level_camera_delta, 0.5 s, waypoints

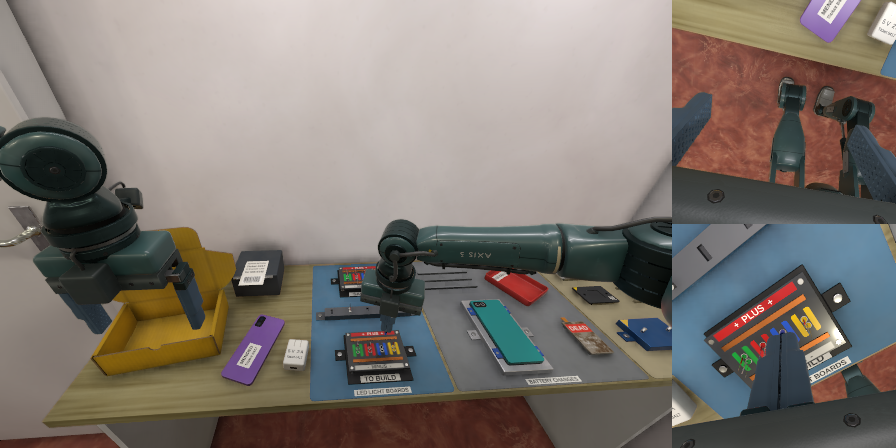R 106 458 352, 0 100 0, 95 0 -31, 0. L -240 277 220, 0 100 0, 100 0 6, 110. Base. Camera 536, 0 52 85, 100 0 0

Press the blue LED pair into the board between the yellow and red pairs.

R493526488500458500500 L500500500 B500500500
